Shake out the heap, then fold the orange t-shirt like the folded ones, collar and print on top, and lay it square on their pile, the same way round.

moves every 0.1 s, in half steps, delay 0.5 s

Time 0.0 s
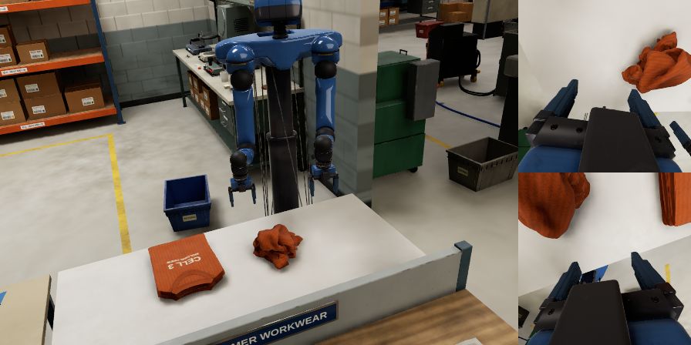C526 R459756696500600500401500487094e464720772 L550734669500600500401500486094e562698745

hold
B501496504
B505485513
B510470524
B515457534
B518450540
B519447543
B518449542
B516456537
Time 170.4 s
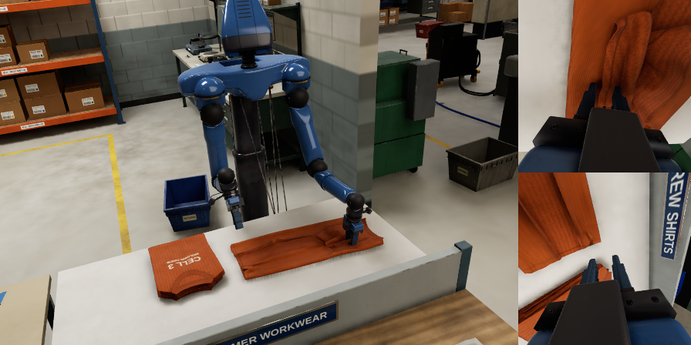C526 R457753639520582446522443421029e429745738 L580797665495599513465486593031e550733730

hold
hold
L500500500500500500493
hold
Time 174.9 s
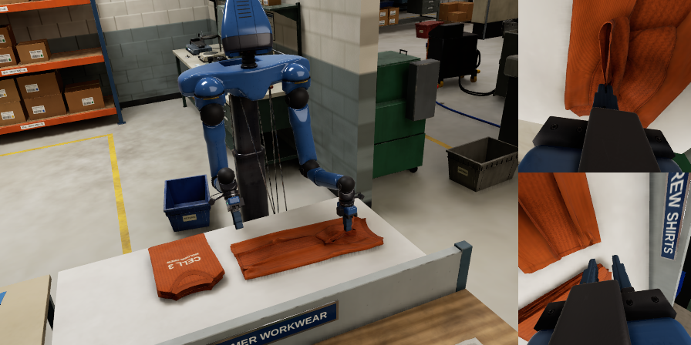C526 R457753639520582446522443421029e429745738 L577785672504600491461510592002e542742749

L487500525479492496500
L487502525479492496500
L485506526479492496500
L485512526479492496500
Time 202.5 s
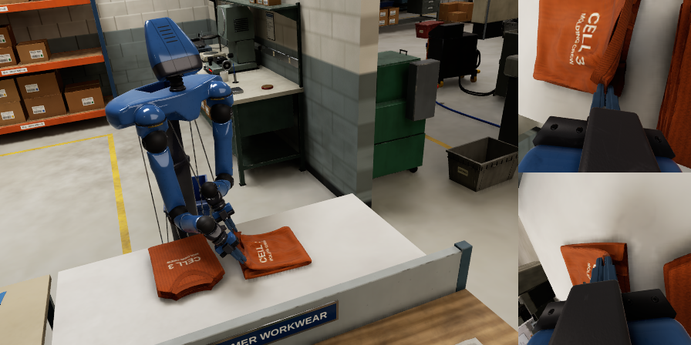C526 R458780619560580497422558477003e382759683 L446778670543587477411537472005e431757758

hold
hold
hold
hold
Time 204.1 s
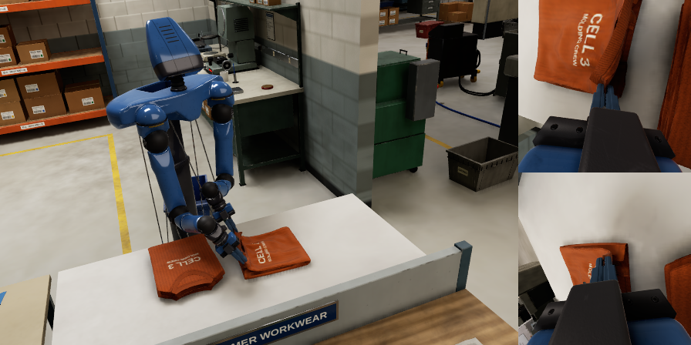C526 R461780619559581497421557476003e383759683 L448779671542588477411536472005e431757758

R507522501502500499500 L500524500499500503500
R510526502 L503528501500500504500
R510524502501498497500 L503528501500498504500
R509524500501498497500 L502528499500498504500
R509524500 L502528499
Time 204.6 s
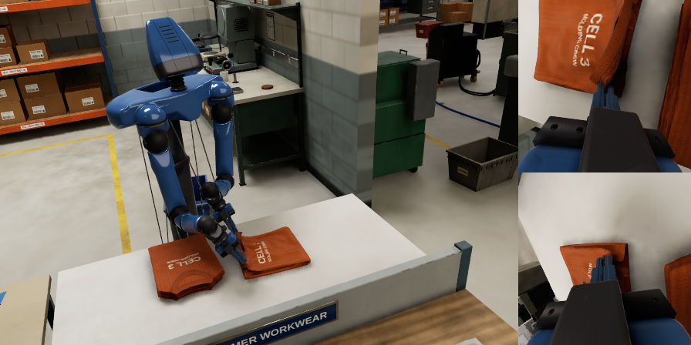C526 R461782619559581497421557477003e383759684 L448781671542588477411535472005e432757758

R509524500502500499500 L503528501499500503500
R508526503504498498500 L501528502500500504500
R510524502 L502528499500500504500
R509522500 L502526499
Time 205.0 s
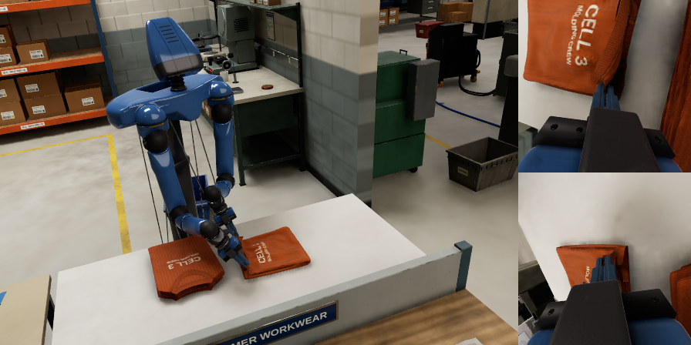C526 R463787619560580498422558476003e383759684 L449786671539589477410533472005e432758760

R506514499 L500516500501500502500
hold
hold
hold
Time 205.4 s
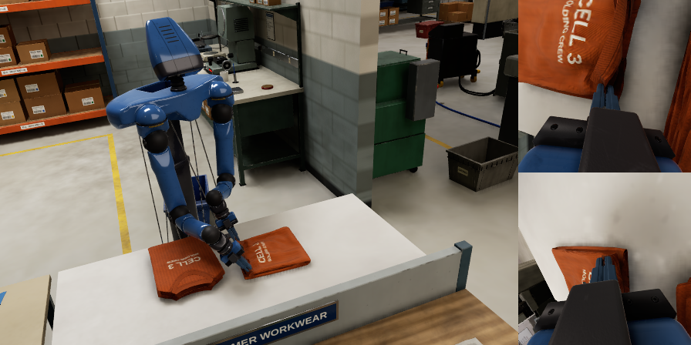C526 R465793620561579500423559477003e384759684 L449792670537590477409530471005e433759761

L503500501
R503500501 L505500502 B499499500
R508500503 L510500502 B498497500
R513500505 L512500503 B497494500
R515500504 L513500505 B496492500
R518500505501500497500 L518500505 B494490500
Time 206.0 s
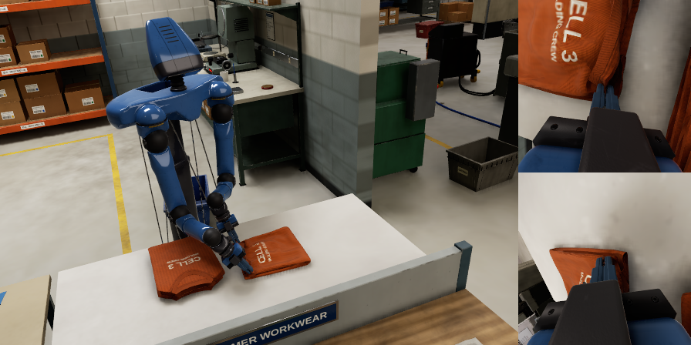C526 R466794619561579500423559477003e384758684 L449794670536590477409529472005e433759762

R521500508 L523500507 B493489500
R524500509 L524500509 B493488501
R526500510 L526500508 B493488501
R528500509 L528500509 B493488501
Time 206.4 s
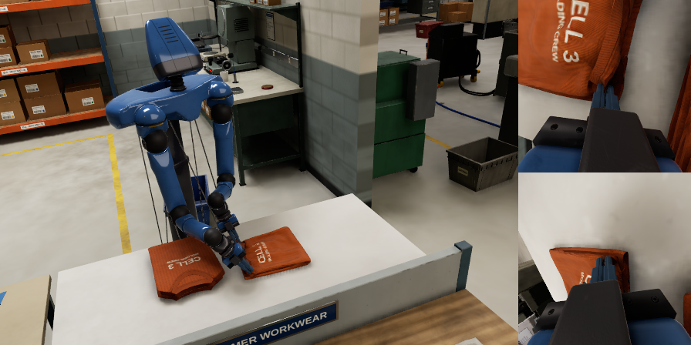C526 R466794620561580500423559477003e383758683 L449794671536590477409529472005e432759762

R528500509 L528502509 B493488500
R526500508 L526502510 B493487500
R524500509 L524500509 B493488500
R521500508 L521500508 B494490501
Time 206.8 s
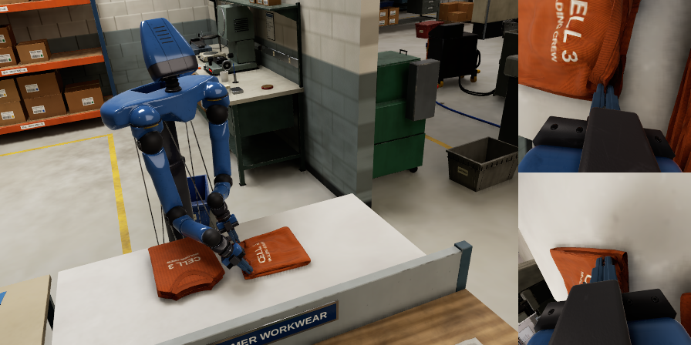C526 R466794620561579501423560477003e379758680 L449794670536590477409529471005e427760762

R518500505 L520500506 B495491501
R516500506 L518500505 B496493500
R511500504 L512500503 B497495500
R505500502 L505500502
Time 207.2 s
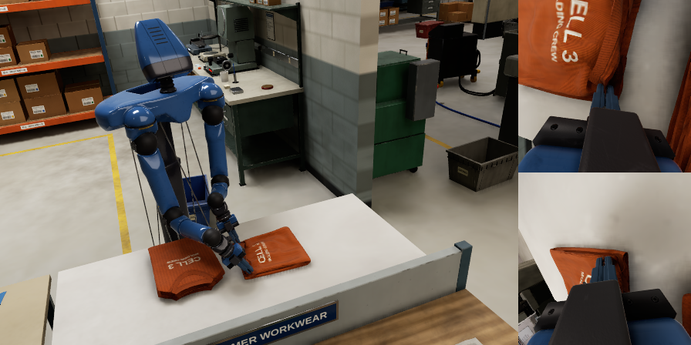C526 R466794619561579501423560477003e376757677 L449795670536590477409529471005e423760761

L503500501
hold
hold
hold
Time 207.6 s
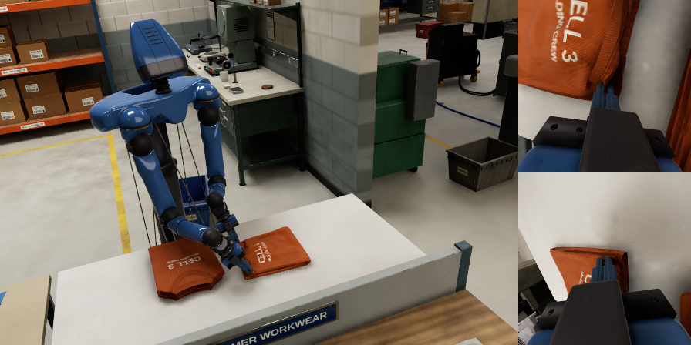C526 R466794620561579501423560476003e374756676 L449794670536590477409529471005e420760761

hold
R492500497 L492500497501500497500
R484500494499500503500 L484500494501500493500
R482500493 L482500493502500490500
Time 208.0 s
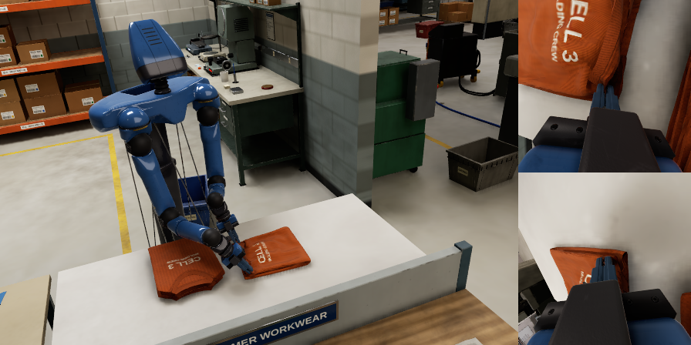C526 R466794620561579501423560476003e374756676 L449794671536590477409529471005e420760761

R482500493499500503500 L482500493503500492500
R482500493499500503500 L482500493503500492500
R482500495500500504500 L482500495503500492500
L488500497502500495500
